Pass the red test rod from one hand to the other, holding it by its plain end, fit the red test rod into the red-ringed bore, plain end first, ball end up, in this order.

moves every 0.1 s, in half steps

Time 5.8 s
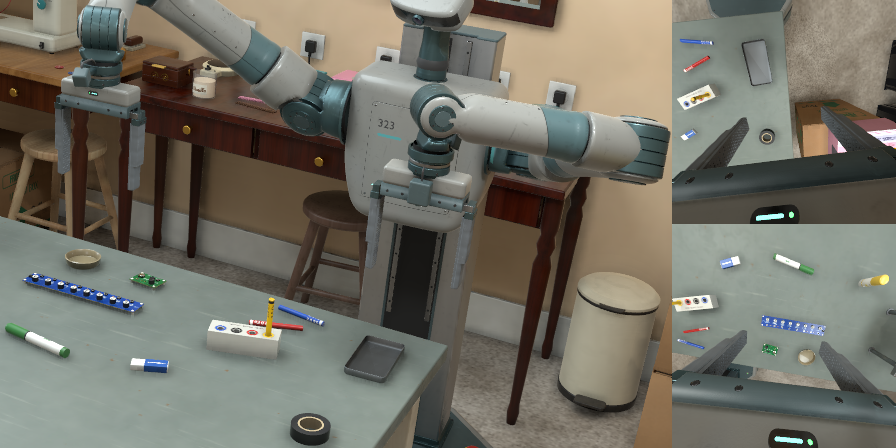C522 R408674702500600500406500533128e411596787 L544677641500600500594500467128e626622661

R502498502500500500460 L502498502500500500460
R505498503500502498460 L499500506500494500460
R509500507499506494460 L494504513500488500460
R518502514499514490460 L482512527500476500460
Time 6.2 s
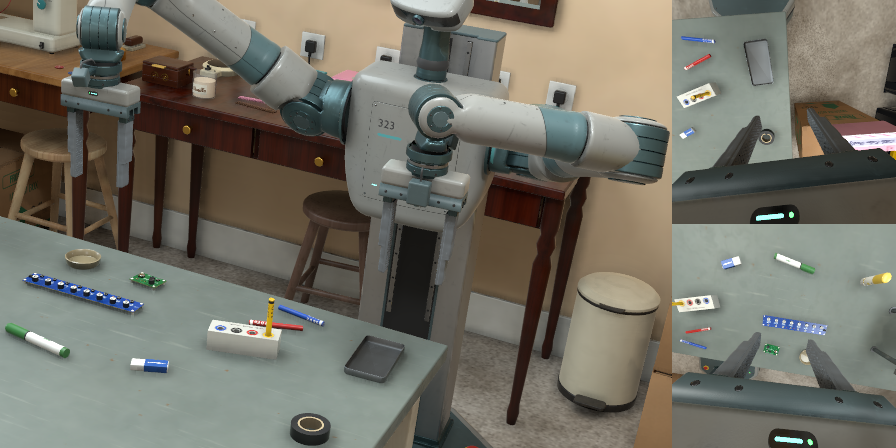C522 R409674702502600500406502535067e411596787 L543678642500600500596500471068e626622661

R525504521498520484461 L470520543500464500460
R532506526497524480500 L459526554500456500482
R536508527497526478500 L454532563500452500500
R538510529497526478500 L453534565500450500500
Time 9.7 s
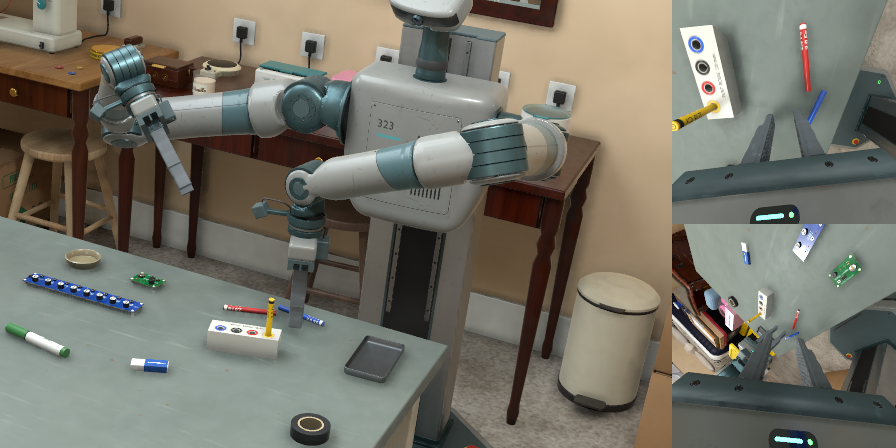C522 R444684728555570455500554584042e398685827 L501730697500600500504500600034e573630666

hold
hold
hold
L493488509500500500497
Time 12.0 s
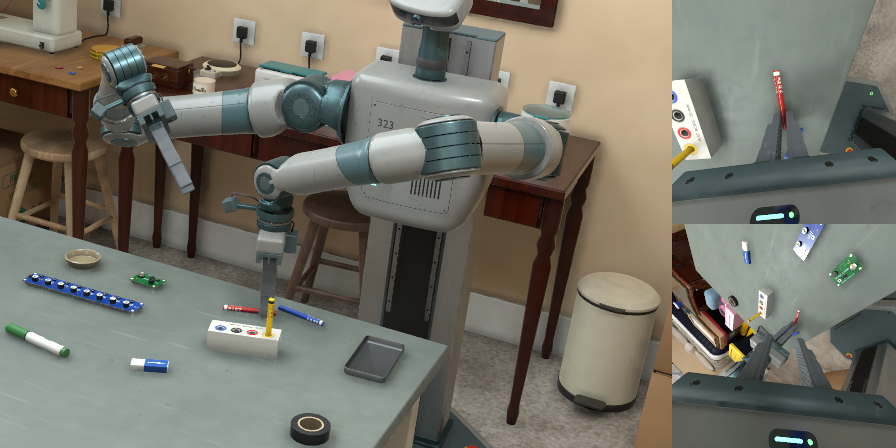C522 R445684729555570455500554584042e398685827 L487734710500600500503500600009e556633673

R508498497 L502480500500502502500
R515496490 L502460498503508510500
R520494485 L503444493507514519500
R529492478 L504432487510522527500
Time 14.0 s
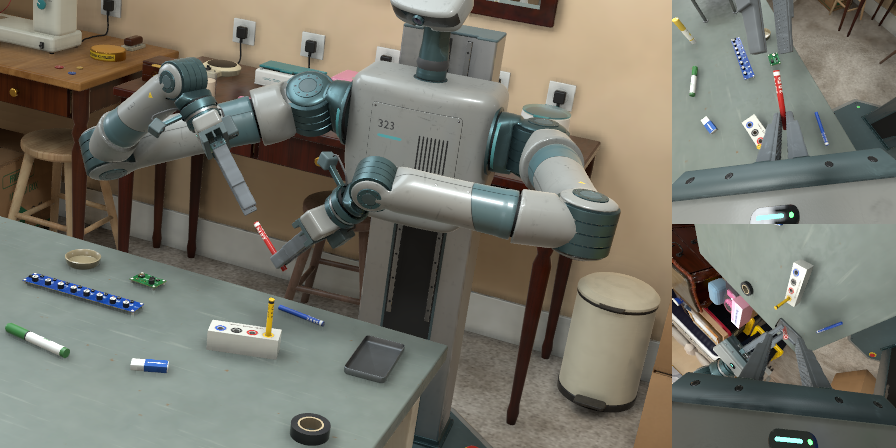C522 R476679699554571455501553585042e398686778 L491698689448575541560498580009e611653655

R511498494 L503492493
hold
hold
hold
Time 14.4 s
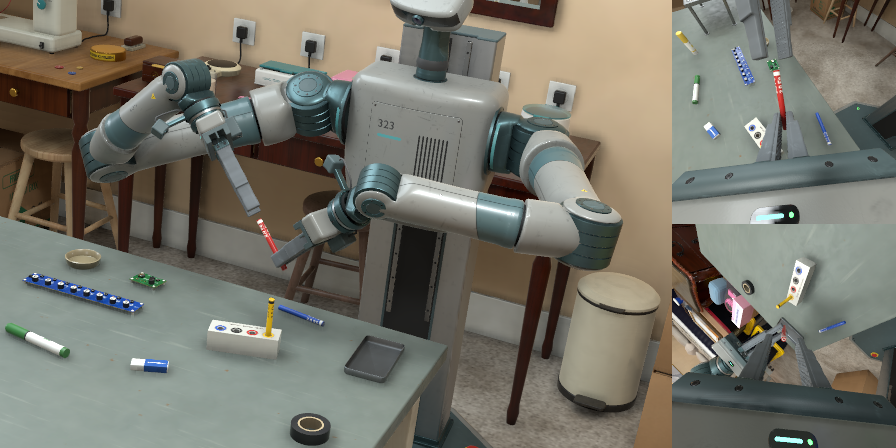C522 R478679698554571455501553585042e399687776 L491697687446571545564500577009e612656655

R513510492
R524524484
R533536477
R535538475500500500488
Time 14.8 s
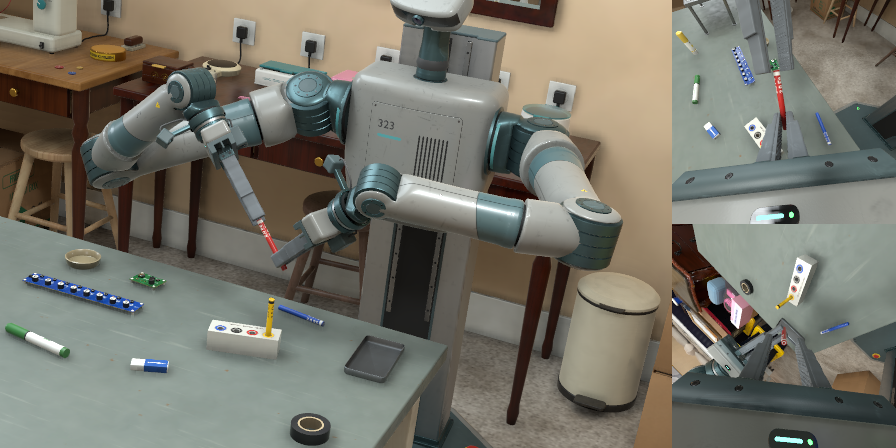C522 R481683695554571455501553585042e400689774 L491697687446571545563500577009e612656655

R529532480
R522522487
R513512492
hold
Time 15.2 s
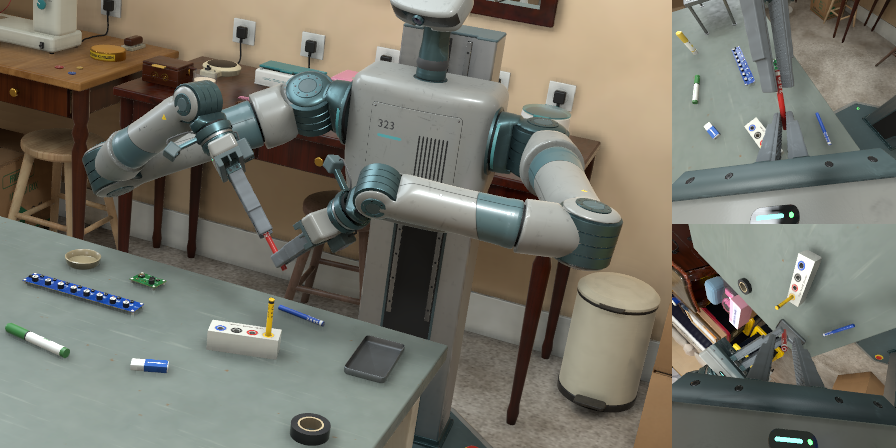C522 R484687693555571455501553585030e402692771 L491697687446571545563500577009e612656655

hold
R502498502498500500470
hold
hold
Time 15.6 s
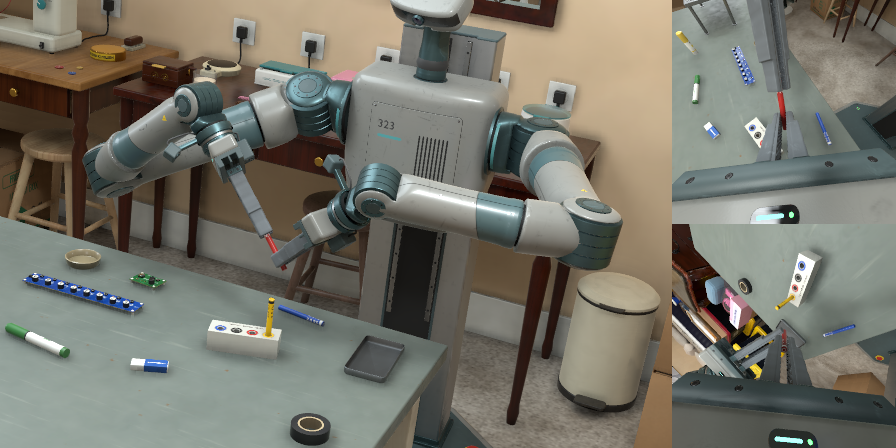C522 R484688693555571455501554584009e402692771 L491697687446571545564500577009e612656655

hold
hold
hold
L502498502500500500531
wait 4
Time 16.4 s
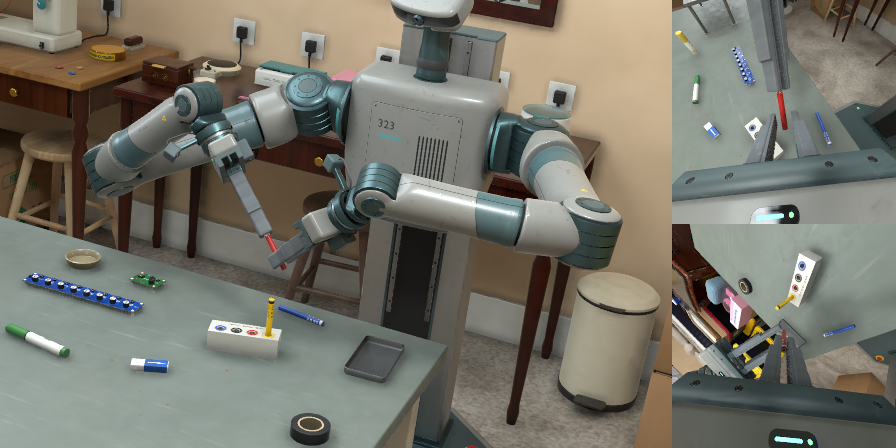C522 R484687693555570455501554584009e402692771 L491696687446571545564500577039e612656655

hold
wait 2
L508494497
L515484492
R502496498503500504500 L533470477
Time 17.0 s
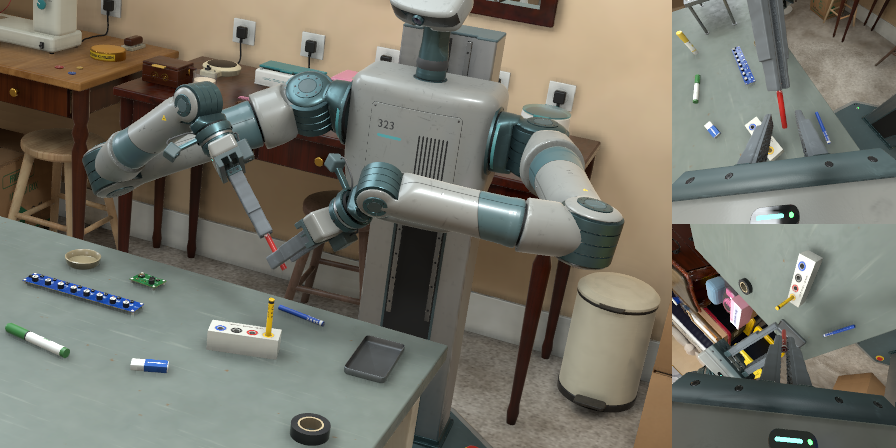C522 R484687693555570455501554584009e402692771 L492695686446571545564500577040e613656655

R501492492507500509500 L553456460
R497486478515500518500 L575450443
R493480465522500527500 L587454433
R485480452529500534500 L595464428
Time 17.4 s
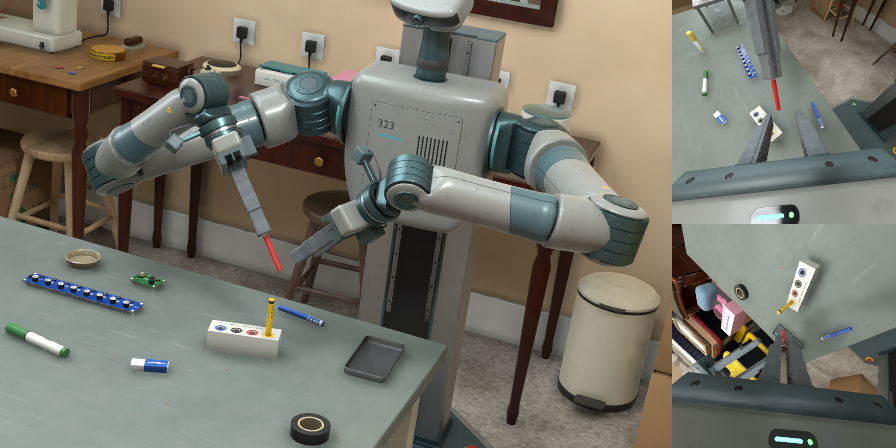C522 R483686689547579462495546589009e404687762 L503688677445571545563500577040e622654655

R480484442532500538500e537410380 L593476430e574494510
R479500440532502540500e534400398 L584486436e564496511
R484520446530502540500e533396417 L571492447
R494540454528502540500e531402431 L555496460
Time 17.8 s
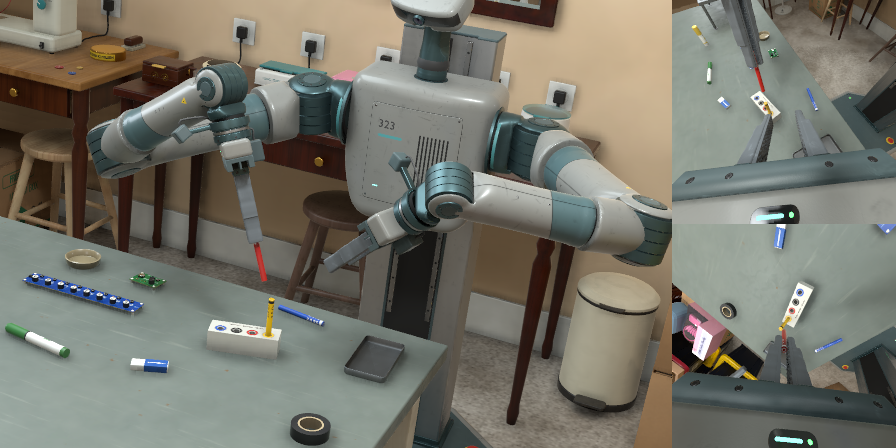C522 R480687679528594478488526596009e409672744 L517686666445571545563500577040e634653657

R503554465528500540500e539414432 L537498473
R510562472528500538500e545418433 L522500485500500500500
R515564478527500537500e553426432 L511500492e504506501
R514562486523500531500e547436445 Le498504500
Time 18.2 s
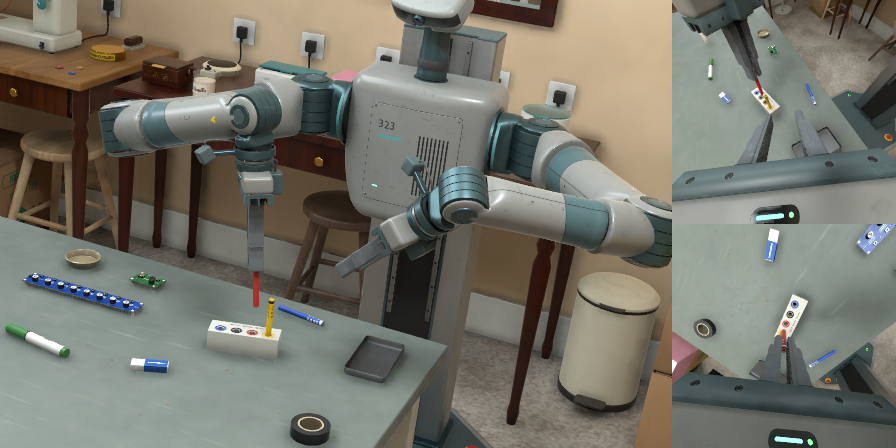C522 R482697674507600495484506598009e416657733 L520686663445570545563500577040e637654658

R509556493515500520500e531462465
R504542497508500511500
R500530500
R500518502
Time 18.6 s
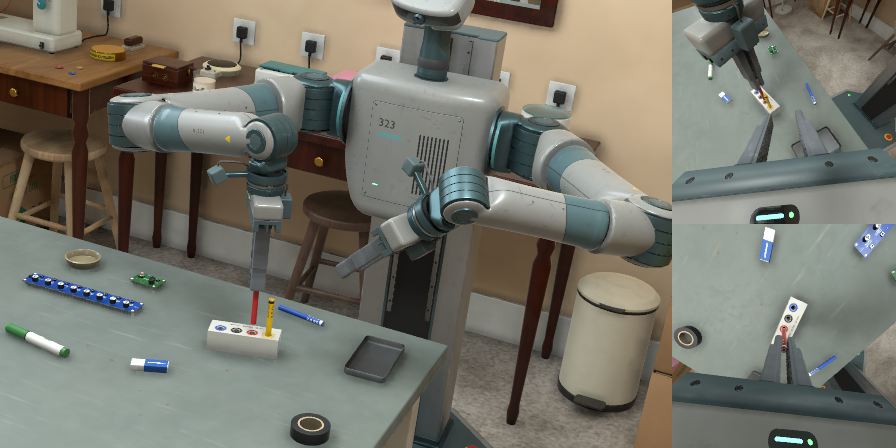C522 R482704673500600500484500599009e420653728 L521686663445571545563500577040e637653658

hold
hold
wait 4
R498498502 L499498504
hold
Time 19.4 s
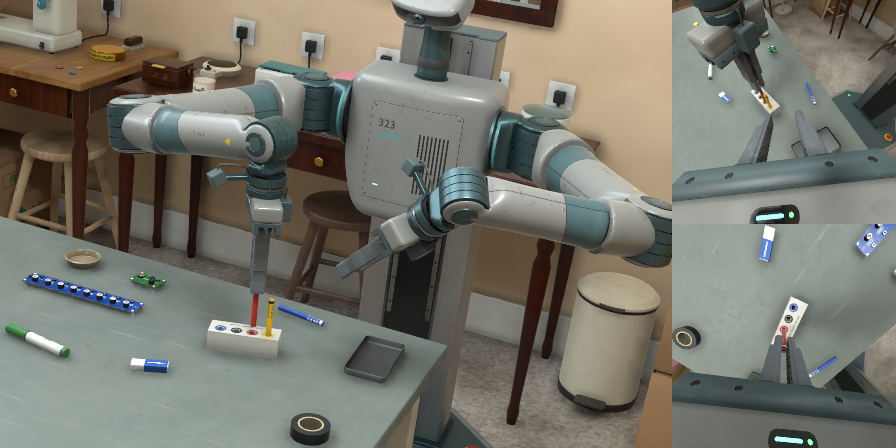C522 R482705673500600500484500599009e420653728 L520686663445571545563500577040e637653658

hold
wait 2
R500502502
R500506502
R502510502
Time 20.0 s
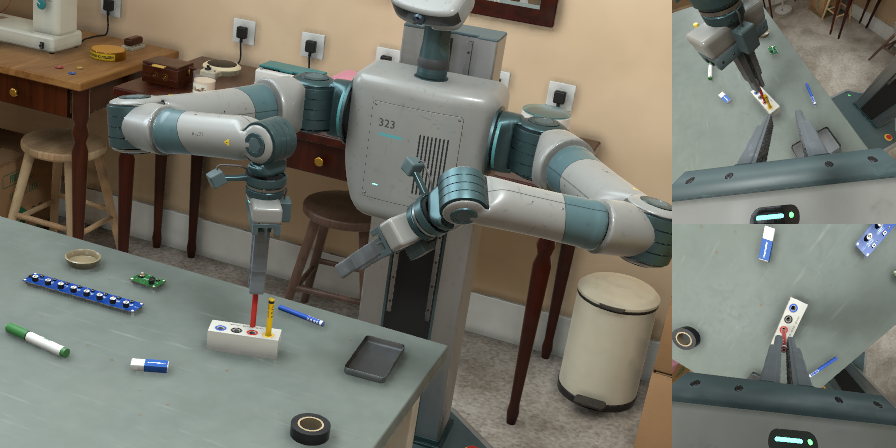C522 R482706673500600500484500599009e420654729 L520686663445571545563500577040e637653658

R502512502
R502512502
R500512502
R500512502
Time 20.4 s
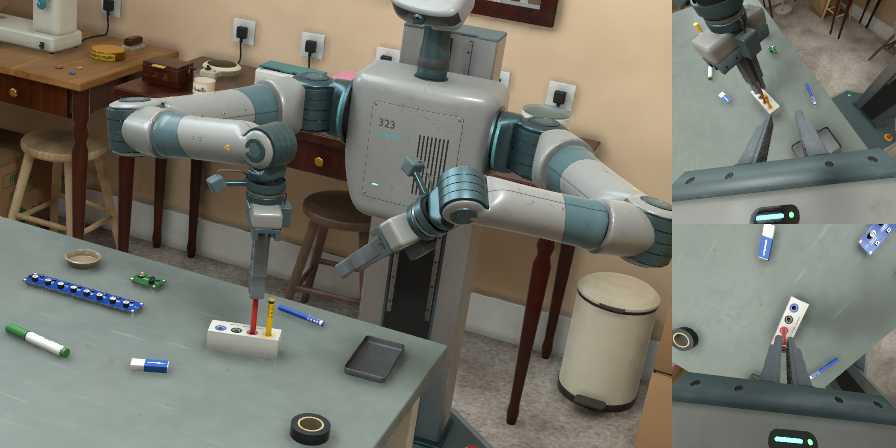C522 R483708673500600500484500599009e420655729 L520686663445571545563500577040e637653658

R498514502
R500514502
R500514502
R500512502
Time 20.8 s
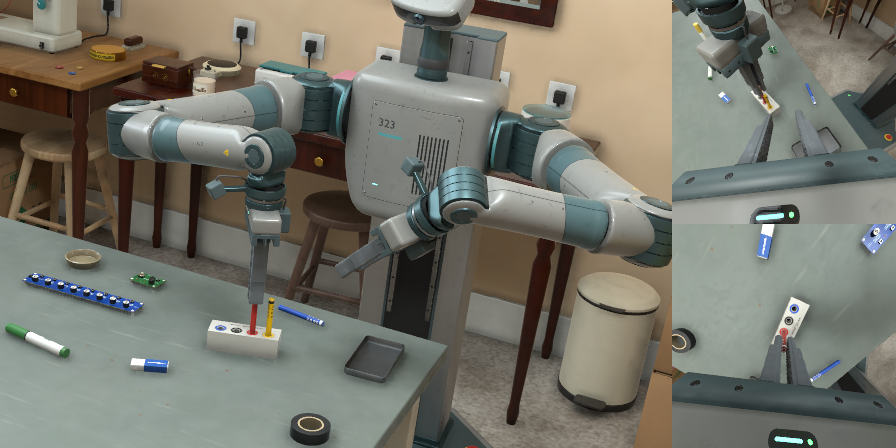C522 R482710673500600500484500599009e420657729 L520686663445571545563500577040e637653658

R500512502
R500512502
R500514502
R500514502
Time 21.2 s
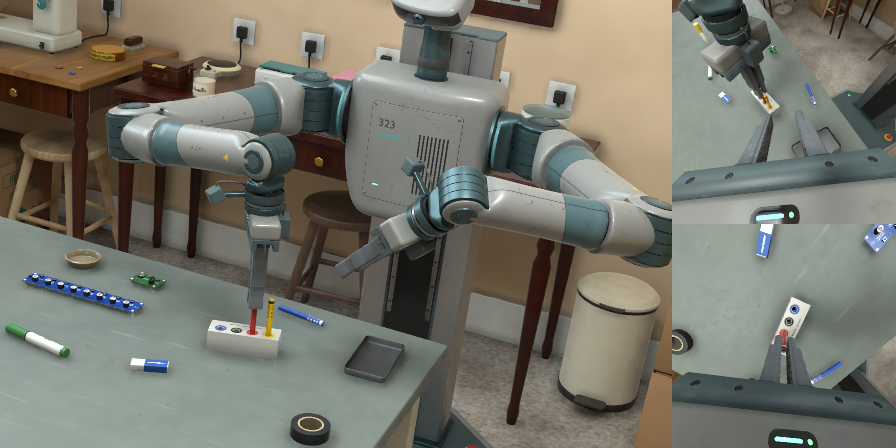C522 R482713673500600500484500599009e420658729 L520686663445571545563500577040e637653658

R500512502
R500512502
R500512502
R500510502
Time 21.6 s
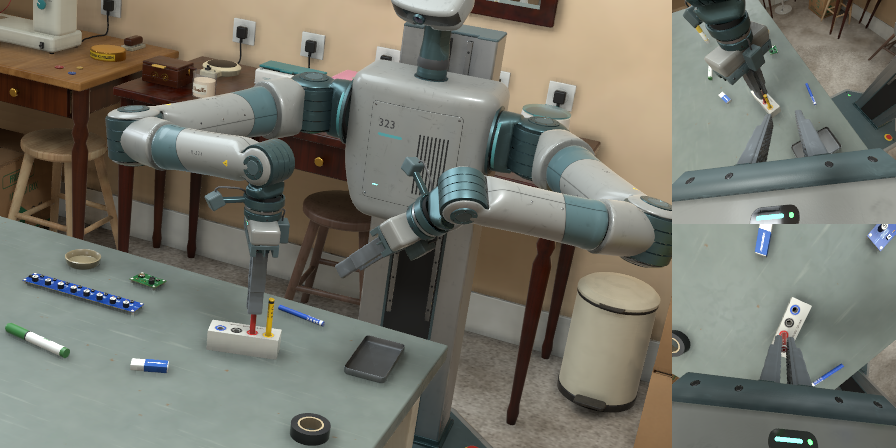C522 R482715673500600500484500599009e420659729 L520686663445571545563500577040e637653658

R500506502
hold
hold
R500502502500500500523
hold
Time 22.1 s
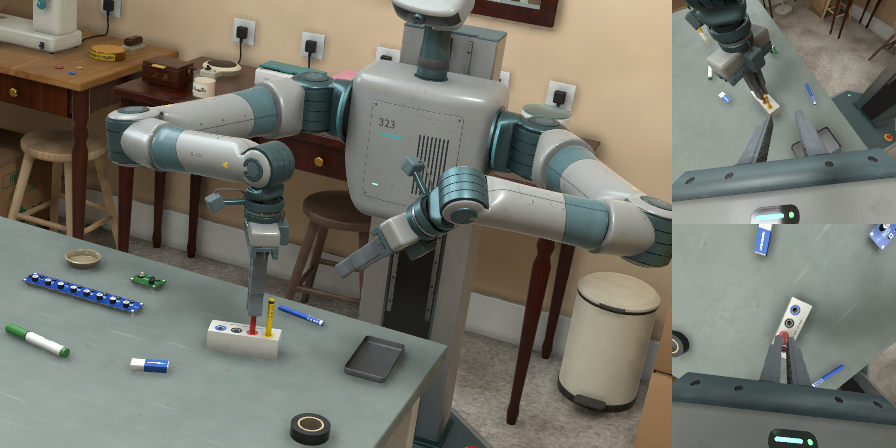C522 R482716673500600500484500599016e420660729 L520686663445571545563500577040e637653658

hold
hold
R500486502
R500468502
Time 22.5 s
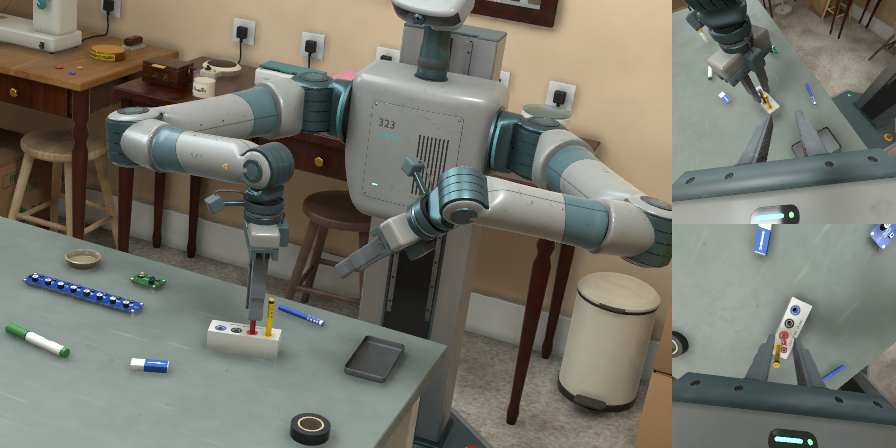C522 R482716673500600500484500599032e420660729 L520686663445571545563500577040e637653658

R499438504
R495404509e498440502
R486380514e495406511
R473370524e484394529
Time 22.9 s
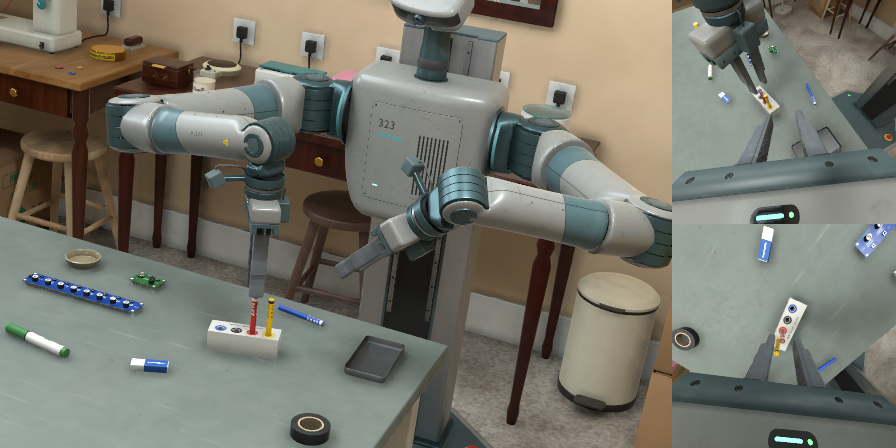C522 R481703674500600500484500599032e419651730 L520686663445571545563500577040e637654658

R464384531e481396539
R462414534e478420544
R470448529
hold
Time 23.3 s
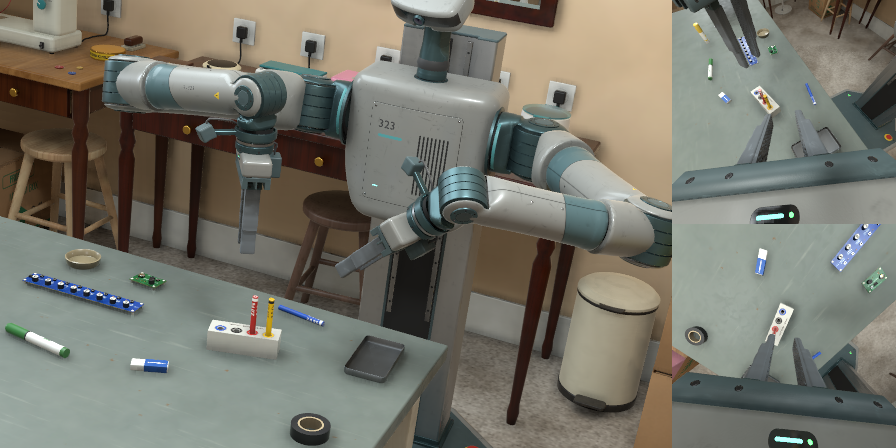C522 R476688678500600500484500599032e416636736 L520686664445571545563500577040e637654658

R493490509
hold
hold
hold
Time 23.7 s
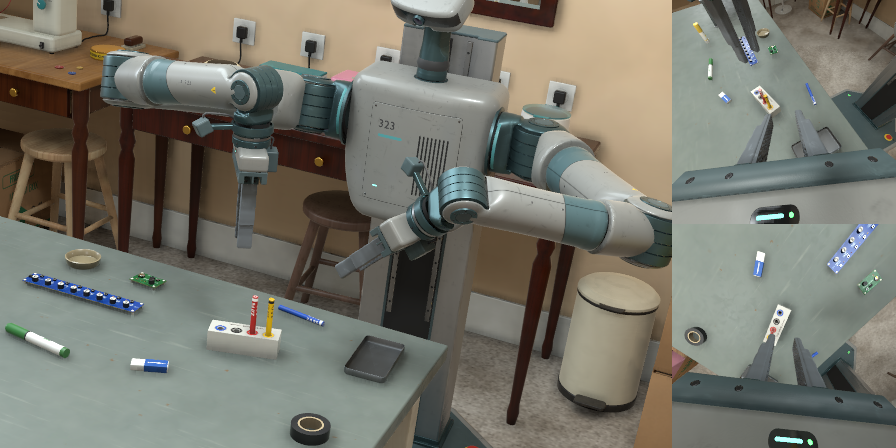C522 R475686679500600500484500599032e415636737 L520686663445571545563500577040e637654658

hold
R500498502
hold
hold
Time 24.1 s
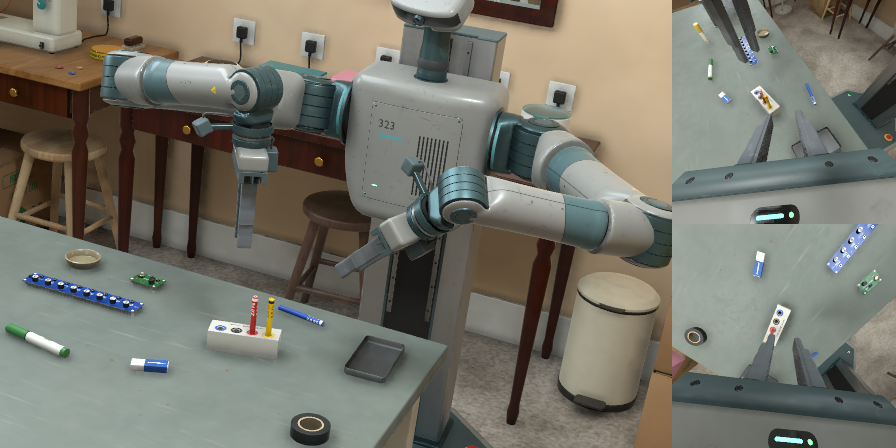C522 R475686679500600500484500599032e415636737 L520686663445571545563500577040e637654658

R500498502
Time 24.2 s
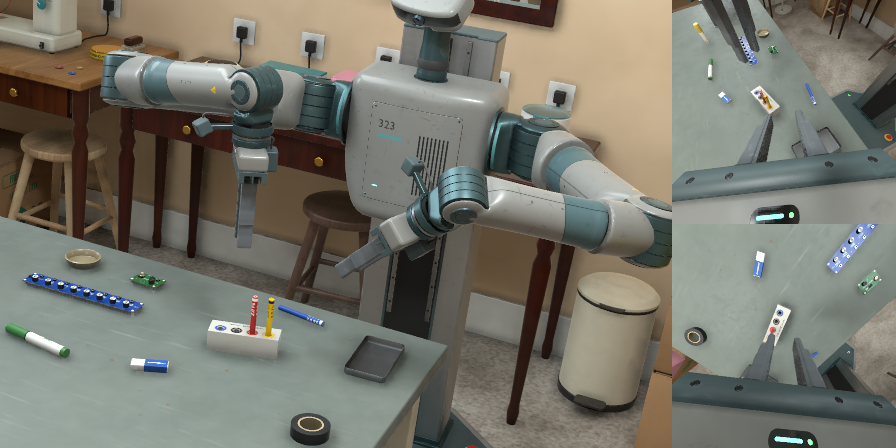C522 R475686679500600500484500599032e415636737 L520686663445571545563500577040e637654658

done
